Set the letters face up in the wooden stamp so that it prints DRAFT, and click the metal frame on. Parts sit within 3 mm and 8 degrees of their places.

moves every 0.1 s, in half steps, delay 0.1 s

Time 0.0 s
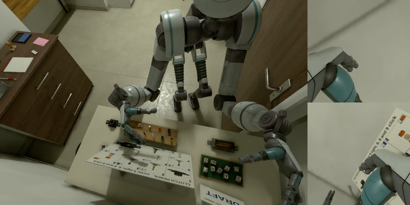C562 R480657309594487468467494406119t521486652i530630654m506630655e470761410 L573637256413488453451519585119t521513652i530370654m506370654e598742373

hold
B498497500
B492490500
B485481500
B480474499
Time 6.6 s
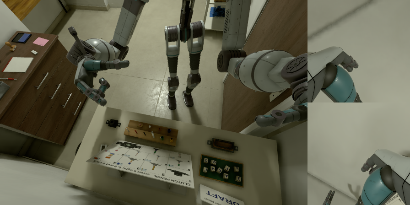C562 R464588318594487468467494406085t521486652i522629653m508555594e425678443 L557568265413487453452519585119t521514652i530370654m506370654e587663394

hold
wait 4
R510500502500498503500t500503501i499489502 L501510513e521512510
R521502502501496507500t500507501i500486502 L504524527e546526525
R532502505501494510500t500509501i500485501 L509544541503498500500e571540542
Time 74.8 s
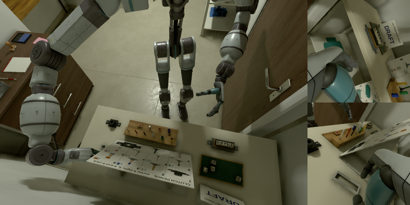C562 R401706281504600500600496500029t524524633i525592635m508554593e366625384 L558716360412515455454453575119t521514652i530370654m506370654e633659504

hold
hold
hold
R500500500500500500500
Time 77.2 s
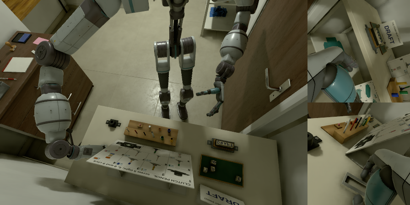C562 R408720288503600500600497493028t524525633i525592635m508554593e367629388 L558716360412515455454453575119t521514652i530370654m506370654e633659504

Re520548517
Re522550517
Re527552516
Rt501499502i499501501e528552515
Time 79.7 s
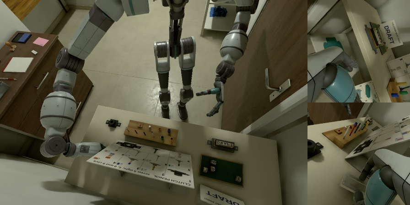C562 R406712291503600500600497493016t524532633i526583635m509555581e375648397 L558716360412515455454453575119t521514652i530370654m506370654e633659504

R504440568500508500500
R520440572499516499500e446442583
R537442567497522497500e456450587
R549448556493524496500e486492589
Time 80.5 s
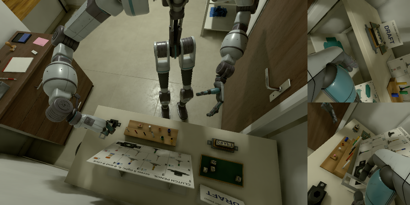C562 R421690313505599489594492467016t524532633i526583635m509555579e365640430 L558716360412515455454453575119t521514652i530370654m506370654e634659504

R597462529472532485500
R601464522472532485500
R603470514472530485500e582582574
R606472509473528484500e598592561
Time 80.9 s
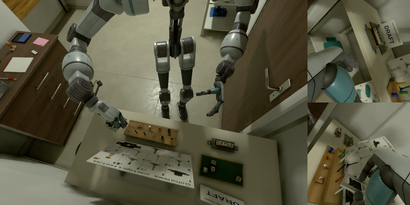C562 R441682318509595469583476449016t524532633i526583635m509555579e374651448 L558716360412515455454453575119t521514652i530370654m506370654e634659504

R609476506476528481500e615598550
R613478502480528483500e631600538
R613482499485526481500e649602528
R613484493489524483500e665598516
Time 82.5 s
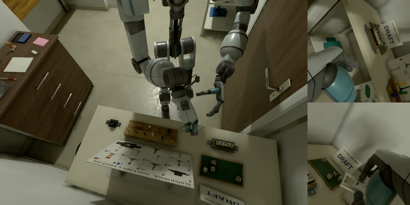C562 R529678309509595469516468407016t524532633i526583635m509556579e463698431 L558716360412515455454453575119t521514652i530370654m506370654e633659504

R605524474524528499500e547486371
R604532475523528500500e543480375
R601536472521528499500e549474386
R597544473518528499500e554472403
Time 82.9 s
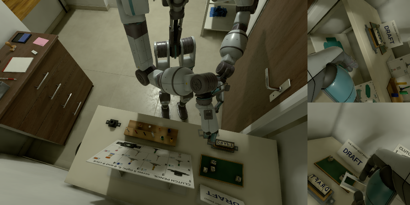C562 R550684304505599484496484401016t524532633i526583635m509556579e472696405 L558716360412515455454453575119t521514652i530370654m506370654e633659504

R591552473514528500500e548470412
R580560479508526500500e531472423
R564560480503522500500e519474437
R544558485501514499500e511484465
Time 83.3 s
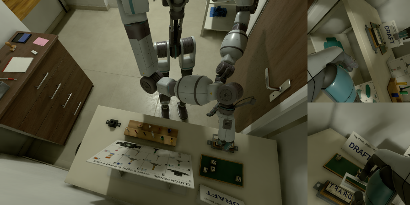C562 R567696299502600491477492403016t524532633i526583635m509556579e481690387 L558716360412515455454453575119t521514652i530370654m506370654e633659504

R528552492e498490477
R516540496e486494483
R507526499e482496484
R501512499
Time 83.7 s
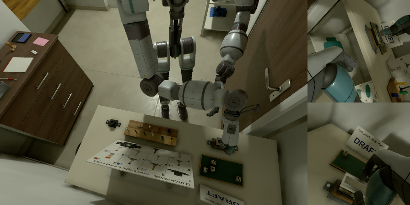C562 R573705297502600492473493404016t524532633i526583635m509556579e482687380 L558716360412515455454453575119t521514652i530370654m506370654e633659504

hold
R500500500
hold
hold
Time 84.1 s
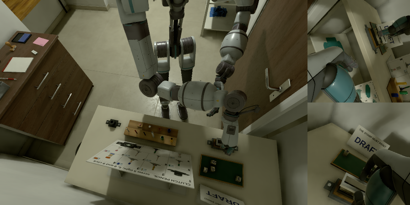C562 R573706297503600492473493404016t524532633i526583635m509556579e481687379 L558716360412515455454453575119t521514652i530370654m506370654e633659504

R500504503499498499500
R501510507496498496500
R501514507494498494500
R501514504
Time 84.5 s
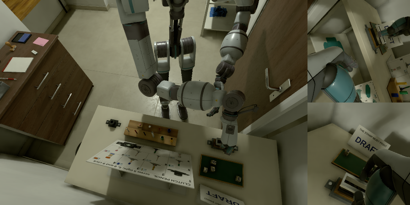C562 R573708298504599490474492404016t524532633i526583635m509556579e480687381 L558716360412515455454453575119t521514652i530370654m506370654e633659504

R500514500
R500512500
R500508500
R500506500
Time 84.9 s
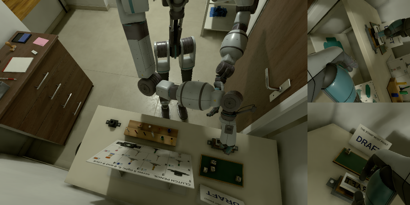C562 R573710298505599489474491404016t524532633i526583635m509556579e478688382 L558716360412515455454453575119t521514652i530370654m506370654e633659504

R500506500
R500506500
R500506500
R500508500
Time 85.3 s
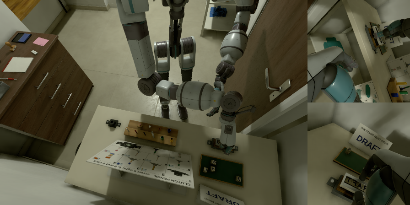C562 R573711298505599489474491404016t524532633i526583635m509556579e478688383 L558716360412515455454453575119t521514652i530370654m506370654e633659504

hold
hold
hold
R500500500i501493498
R500492500t501505498i501492497
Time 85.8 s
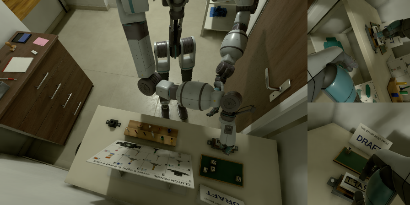C562 R573712298506599489474491404016t524532633i526583635m509556579e478688383 L558716360412515455454453575119t521514652i530370654m506370654e633659504

R500486500
R499480499
R497482497t500506498
R499484496501500499500e500494489
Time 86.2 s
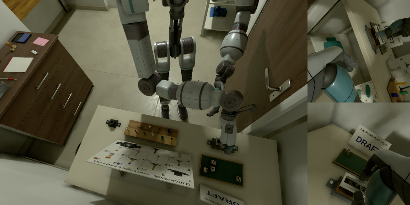C562 R573709298505599489474491404016t525532633i526583635m509556579e479688382 L558716360412515455454453575119t521514652i530370654m506370654e633659504

R499490496
R499492496
R499498501501500501500
hold
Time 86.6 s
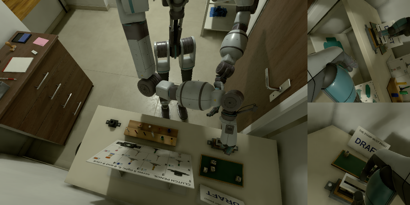C562 R573707297506599490474492404016t525532634i526582635m509556579e478687381 L558716360412515455454453575119t521514652i530370654m506370654e633659504

R500500500
hold
hold
R500506503499500496500
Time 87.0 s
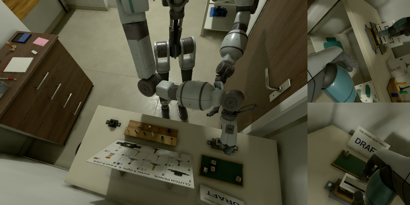C562 R573707297505599490474492404016t525532634i526582635m509556579e479687381 L558716360412515455454453575119t521514652i530370654m506370654e633659504

R501512504499498493500
R501516504
R500512500
R500510500499500499500
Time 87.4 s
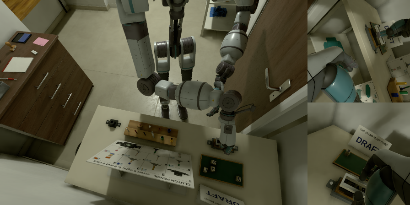C562 R573709298509599490475492404016t525532634i526582635m509556579e477688382 L558716360412515455454453575119t521514652i530370654m506370654e633659504

R500510500
R500508500
R500508500
R500508500
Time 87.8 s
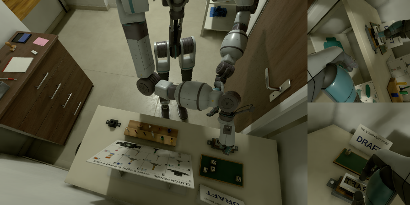C562 R573711298509599489475492404016t525532634i526582635m509556579e477689383 L558716360412515455454453575119t521514652i530370654m506370654e633659504

R500506500
R500506500
hold
R501506501
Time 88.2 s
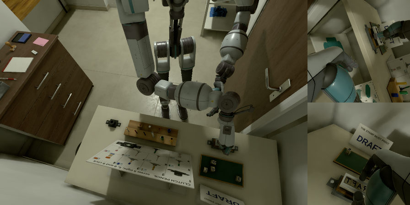C562 R573711298509599489475492404016t525532634i526583635m509556579e476689383 L558716360412515455454453575119t521514652i530370654m506370654e633659504

R501504501
R501502501
hold
hold
R501500501503500503500t500511496i502488496m500500501
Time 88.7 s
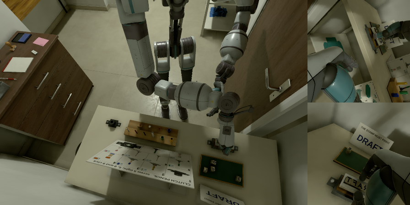C562 R573712298509599489475492404016t525532634i526583635m509556579e476689384 L558716360412515455454453575119t521514652i530370654m506370654e633659504

R501500501506500506500t501517493i503482492
R503500500507500507500t501518492i503481491
R501502501507500507500t501519492i504480491m500500499
R501502501
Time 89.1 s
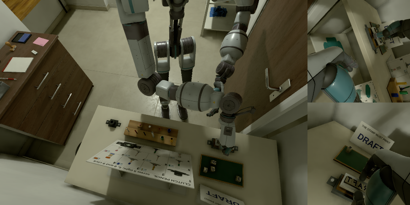C562 R573712298506600493475494403016t525533633i526583635m509556580e478688383 L558716360412515455454453575119t521514652i530370654m506370654e633659504

R501504501
R501508501
R501512501
R501514501
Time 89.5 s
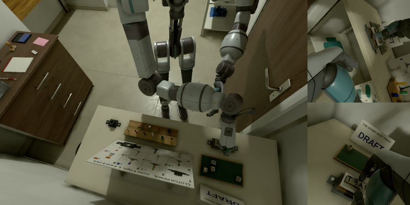C562 R573713298505600494474495403016t525533633i527583636m509555579e479688382 L557716360412515455454453575119t521514652i530370654m506370654e633659504

R501520501
R501524501e494502497
R501528501
R501528501
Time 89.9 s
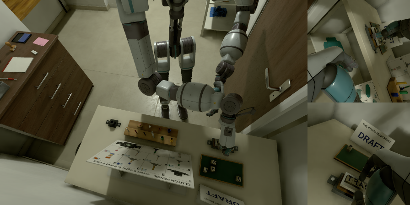C562 R573714298505600493474495404016t525533633i527583635m509555579e479688382 L557716361412515455454453575119t521514652i530370654m506370654e633659504

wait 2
R501516501
R501508501
R501498501
R501490501
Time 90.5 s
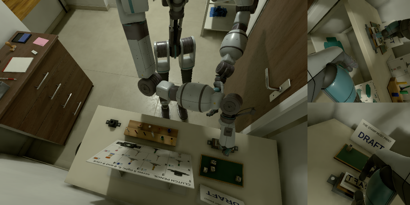C562 R573714298505600493474495403016t525533632i527583635m509555579e479688382 L557716360412515455454453575119t521514652i530370654m506370654e633659504

R501486501
R501484501
hold
hold
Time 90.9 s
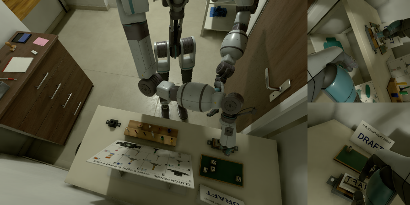C562 R573712298504600494475495403016t525533634i527583636m509555579e479688381 L558716360412515455454453575119t521514652i530370654m506370654e633659504

hold
R501504501
R499508501
R499510501
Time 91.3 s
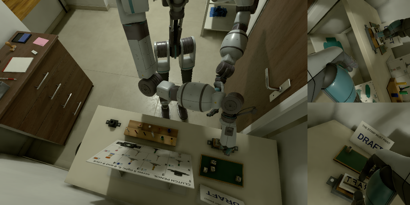C562 R573712298504600494475495403016t525533634i527583636m509555579e479688381 L558716360412515455454453575119t521514652i530370654m506370654e633659504

R499510501
hold
hold
hold
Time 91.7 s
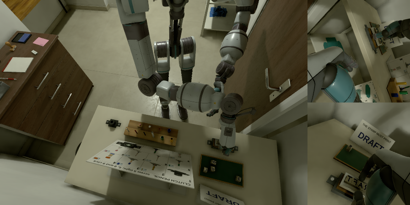C562 R573713298504600494475495403016t525533634i527583636m509555579e479688382 L558716360412515455454453575119t521514652i530370654m506370654e633659504

Rt501515494i502484493
Rt500505498i500494498
Rt500499500i500501500
hold
Rt500498500
Rt500498500i500501500
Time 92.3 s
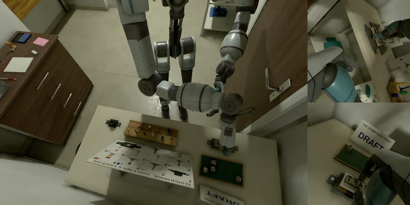C562 R573713298504600494475495403017t525532634i526584636m509555579e479688382 L558716360412515455454453575119t521514652i530370654m506370654e633659504

R500502500t500496500i500503500
Rt500494500i499507499m500499504
Rt499492503i498509501m500499508
Rt499494502i498506501m500498509
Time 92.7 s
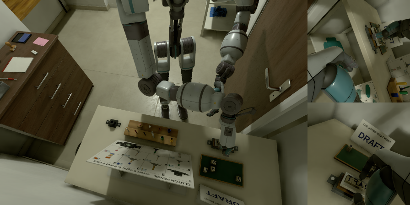C562 R573713298504600494475495403025t525527634i526589636m509555581e479688382 L558716360412515455454453575119t521514652i530370654m506370654e633659504

Rm500500508
Rt500499499m500500506
R500498500m500501504
R499490501
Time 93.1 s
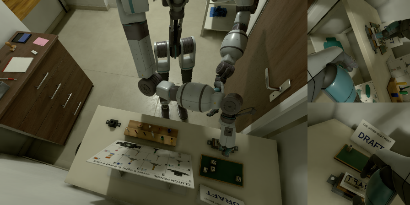C562 R573713298504600494475495403031t524523635i524594637m509554591e479688382 L558716360412515455454453575119t521514652i530370654m506370654e633659504

R499478501499500499500
R496462504
R493450510497500497500e493496493
R488440517489500491500e474502502
